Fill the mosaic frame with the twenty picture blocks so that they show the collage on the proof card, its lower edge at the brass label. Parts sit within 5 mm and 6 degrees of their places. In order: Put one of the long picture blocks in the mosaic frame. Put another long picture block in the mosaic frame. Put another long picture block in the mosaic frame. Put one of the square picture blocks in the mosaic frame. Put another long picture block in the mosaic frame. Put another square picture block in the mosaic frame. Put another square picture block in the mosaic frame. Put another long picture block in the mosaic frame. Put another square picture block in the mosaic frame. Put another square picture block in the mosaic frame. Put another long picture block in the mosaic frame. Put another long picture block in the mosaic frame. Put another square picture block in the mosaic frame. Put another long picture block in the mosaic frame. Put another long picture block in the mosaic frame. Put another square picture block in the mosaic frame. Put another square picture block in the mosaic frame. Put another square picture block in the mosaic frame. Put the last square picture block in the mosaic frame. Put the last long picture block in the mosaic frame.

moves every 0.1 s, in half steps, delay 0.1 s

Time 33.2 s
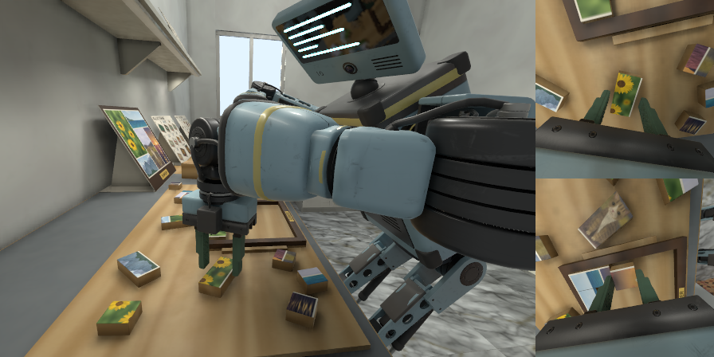C515 R492567426501600500599499514038e496488499 L486572342500600500596500472051e545516292

R495512503
R493506504
hold
R498500501
L500500500500500500492
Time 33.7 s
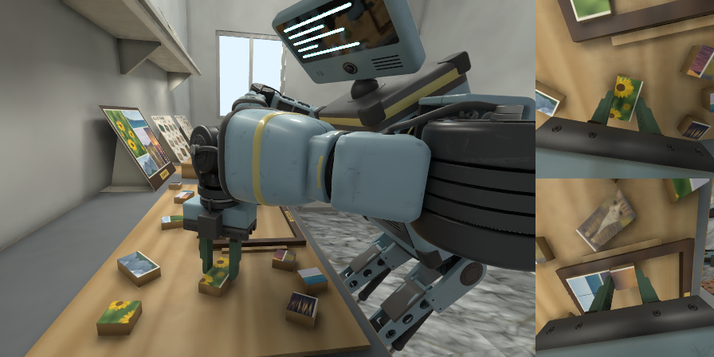C515 R491570426501600500599499514038e495489499 L486573342500600500596500472039e545516292

hold
hold
hold
R500500502500500500510
R500500502500500500506
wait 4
R500488498 L500488500
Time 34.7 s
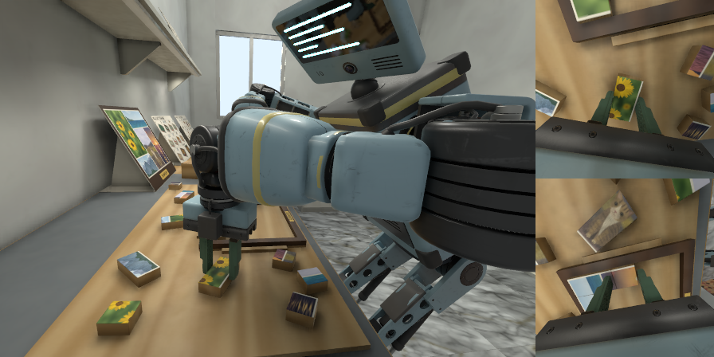C515 R490570427501600500599499514044e495489499 L486573342500600500596500472038e545516292

R500476502500498500507 L500476500500502500500
R502468517500490500500 L501466502500504500500
R503468538500480500500e517480543 L504462509500508500500
R504476569500466500500 L506466528500524500500
R507488594500454500500 L509472547500542500500
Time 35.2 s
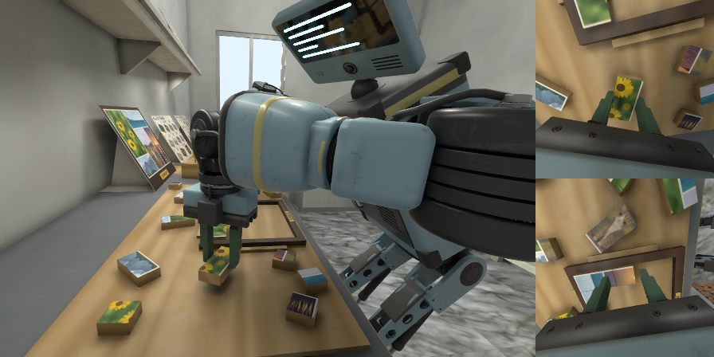C515 R491564430501600500598499521051e497486504 L486567343500600500595500469038e545514292

R506500606500448500500 L515482569500562500500e467488525
R506506606500448500500 L519492587499578498500e460488532
R508510590500454500500 L519498593500586500500e454496538
R506512571500462500500 L520502591500584500500e453496544
R505512550502474499500 L517506578500572500500
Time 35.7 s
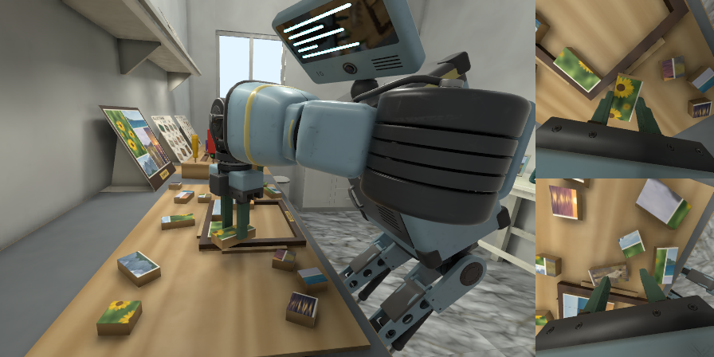C515 R492564456500600499579501561051e507490530 L490563362500600500561500420038e536511299

R501506531502484499500 L512506562502558500500
R500506516502492500500 L510510544502540499500
R501502506500496500500 L506508526500526500500
L503504515500514500500
L503502507500506500500
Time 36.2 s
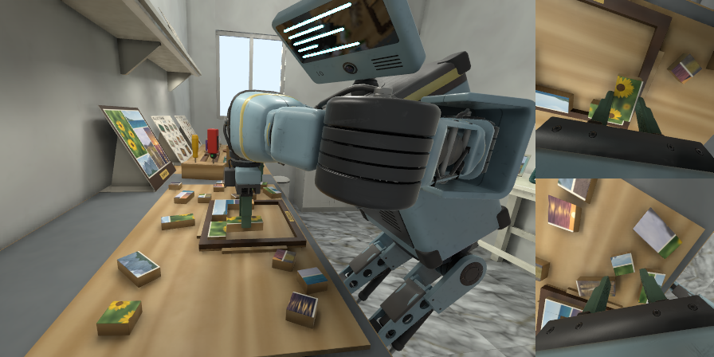C515 R493566464501600500569500572051e511493537 L493565377500600500516500401038e528512307

L500500502500502500500
hold
hold
hold
hold
R492514506 L500506498
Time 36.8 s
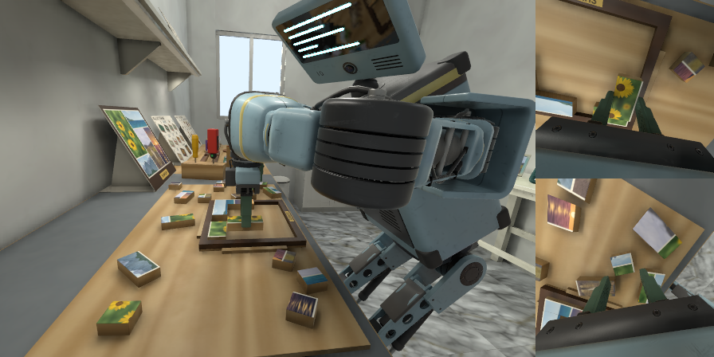C515 R493566464501600499569500572051e511493537 L493565378500600500513500401038e527513308

R485526513500502500500 L501512496
R487532513 L500514498
R491530510 L500514500
R495522505 L502516500
R498512501500500502482 L502518500
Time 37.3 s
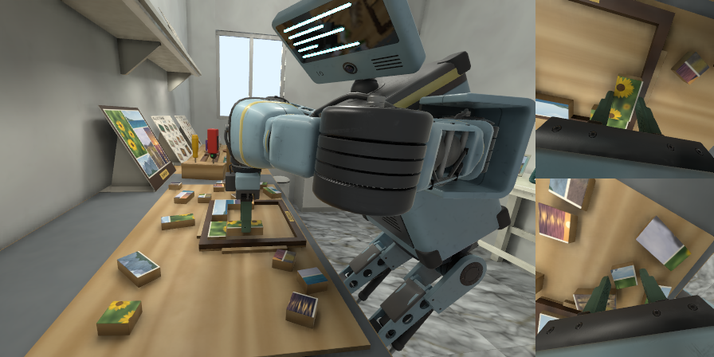C515 R490572467501600499570499572051e511497538 L494568378500600500513500401038e528514308

R500506500 L500516498
L499514498
L497510495
L495506495
R502502500500500498492 L495504495
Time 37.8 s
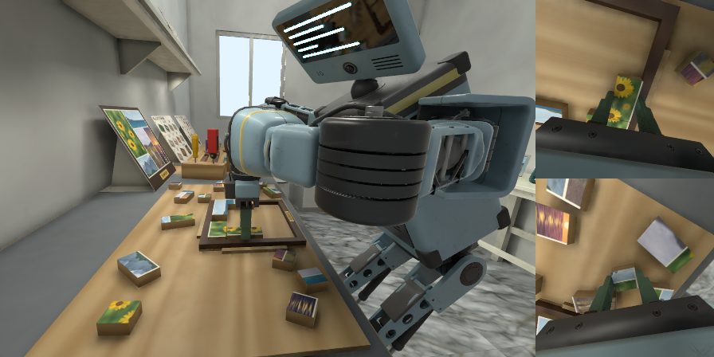C515 R490573467500600499570500572038e511498539 L493572377500600500513500401038e528516307

hold
L500500498
hold
L500500498500500500510
L500500500500500500506
hold
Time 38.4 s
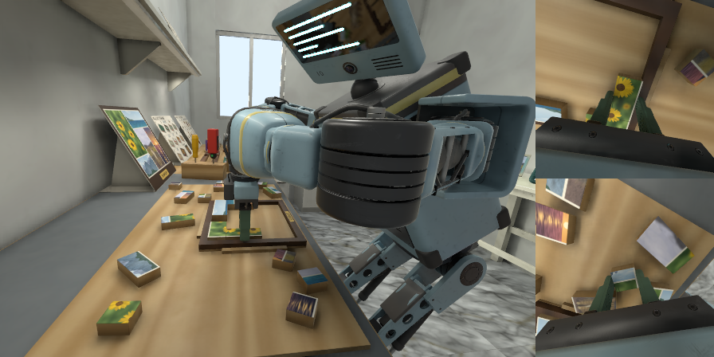C515 R490573467501600500570500572038e511498538 L493572376500600501514501401047e528516307

hold
hold
hold
R500490500e502490499 L500488500
R500480498e504488501 L500478500
R500482498e503506507 L500482500
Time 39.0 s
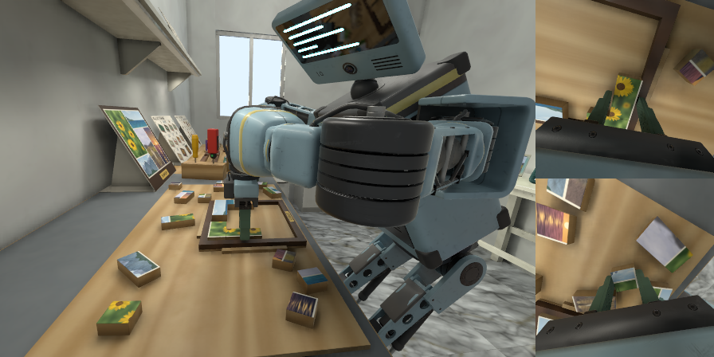C515 R490572467501600499570500572038e511497538 L493570376500600501513501401044e528516307

Re500528510
Re498540510
Re498544510
Re497542505
Re499540506 Le500498500
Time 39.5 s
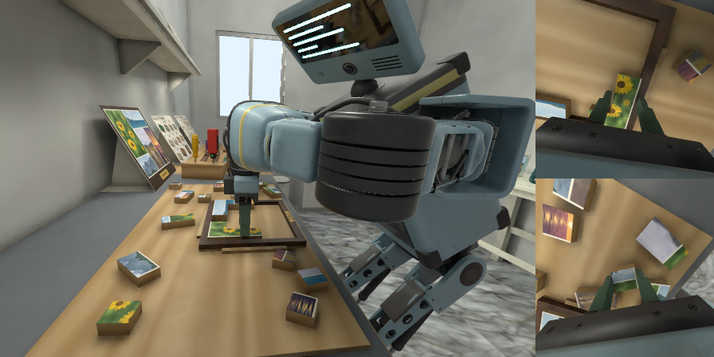C515 R490570467501600499570500572038e511504540 L493569376500600501513501401044e528515307

R500498500e499536504 L499498498500498500507
R501484496500504500500e498514500 L490486481500488500500
R503470486500510500500 L477474460500474500500
R507468463500526500500 L459476429500452500500
R512478439500544500500 L446488405500436500500
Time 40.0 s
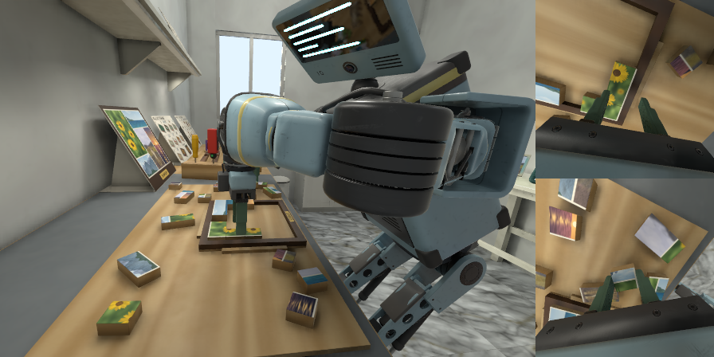C515 R491566465501600499574500568038e510509540 L489565371500600500527500404051e530513305

R516484413500562500500 L440492396500430500500e527494473
R521490394500574500500e444480405 L440494398500430500500e521492480
R525494385500582500500e446476391 L441498400500430500500e518496484
R524496382500586500500 L439500399500430500500
R524498380498590500500 L438504395500430500500
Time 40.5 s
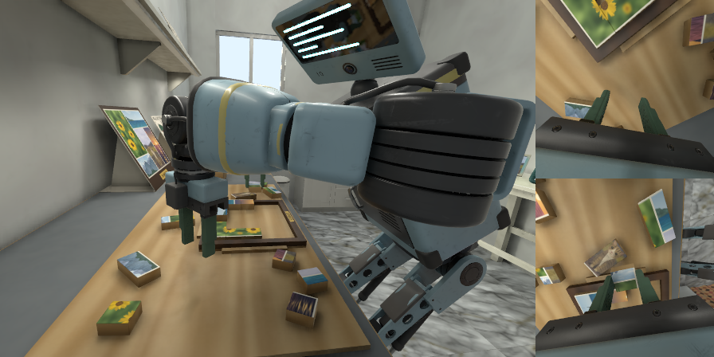C515 R496563439501600500599499510038e498504519 L473564344500600501580500440051e537512299

R525498376498592500500 L437504393500428502500
R525500374500592500500e483486371 L444506405498434501500
R525502374500592500500e495482372 L455508422498446500500
R525504374498592501500 L466508445498462500500
R527506377500590502500 L478508464500474500500
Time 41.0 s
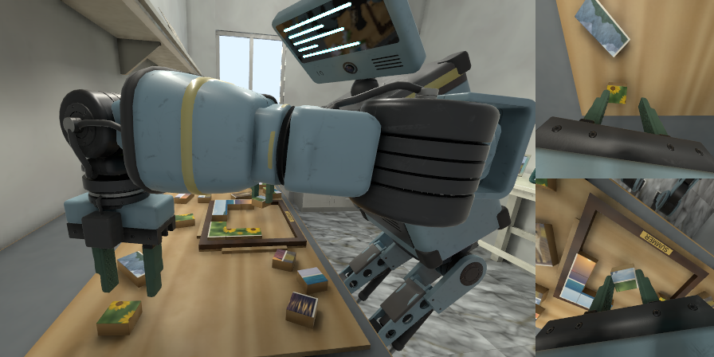C515 R503563406501600500573499432038e492500485 L459566319501600501600499494051e535513301

R522504390500582502500 L486500482500486502500
R519508410498568500500 L494502490498494501500
R511506435498548500500 L497502497498498501500
R508504459498532500500
R504502476500520502500
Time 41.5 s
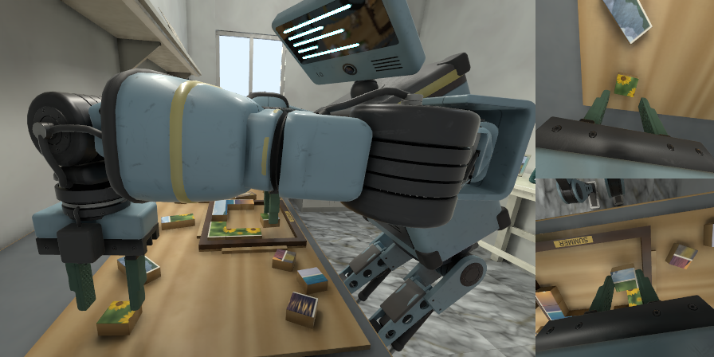C515 R508564381501600500521500402038e497501458 L456566315500600500600500504051e533514302

R501502488
R499502496500502500500
hold
hold
hold
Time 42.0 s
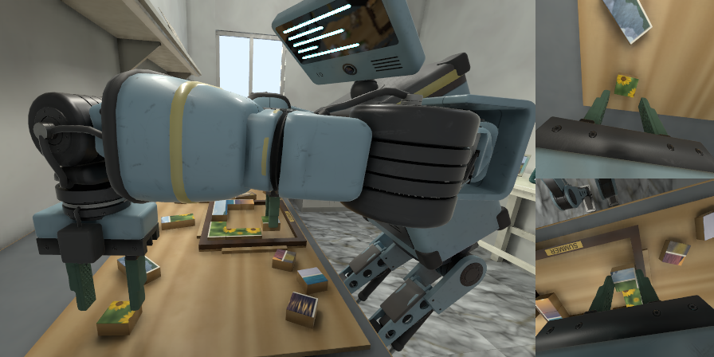C515 R508565379501600500514500401038e498501455 L456566315500600500600500504051e533514302

hold
R502504500 L500510510
R502510500500502500500 L498522518
R500514500 L497528520e495506505
R500516500 L499528514e497504503
R500516500 L499520506
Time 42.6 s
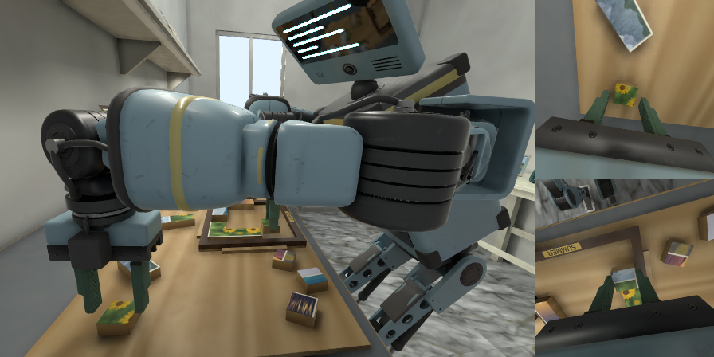C515 R509567379501600500514500401038e498502455 L456570318500600500600500504051e532515303

R500516500 L500514502500500498482
R500516500 L500506500
R500516498 L500502500500500500500
R497512495
R494506492 L500500500500500500492
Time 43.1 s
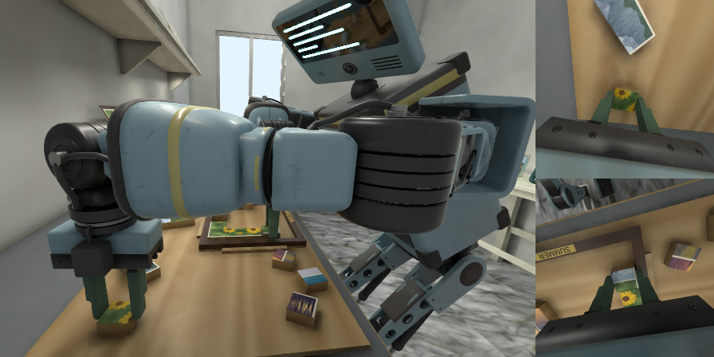C515 R509571379501600500514500401038e498504454 L456573319500600500600500504039e532516303

L500500500500500500492
hold
hold
R498500500500500500510
R498500500500500500506
hold
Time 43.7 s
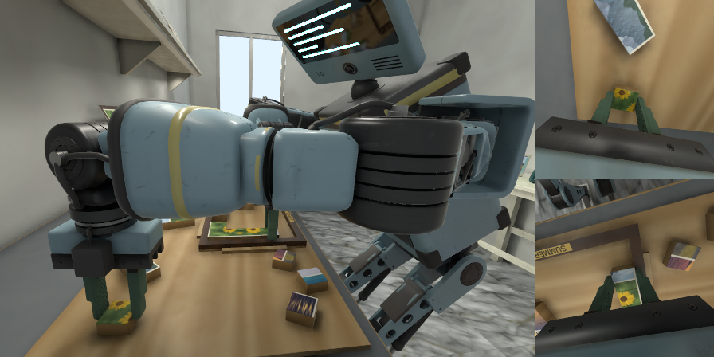C515 R508572378501600500514500401038e498505453 L456573319500600500600500504038e532516303

hold
hold
hold
R500488500 L500490500
R501476504500500500540 L500476500
R501468521500498500540 L503466505500502500500
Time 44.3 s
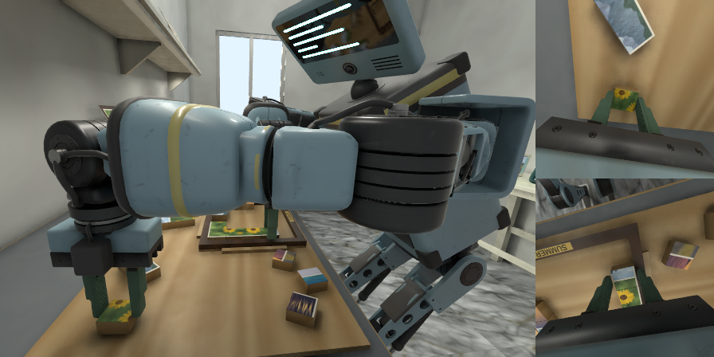C515 R508570378501600500514500401045e498504453 L456572318500600500600500504038e532516303

R500468545500496500540 L505464514500508500500
R500476580500492500500 L515468532500520500500
R499486609500488500500 L524474555500534500500
R500494623500488500500 L538482585500552500500
R499496625500488500500 L547490606500564500500e505490497
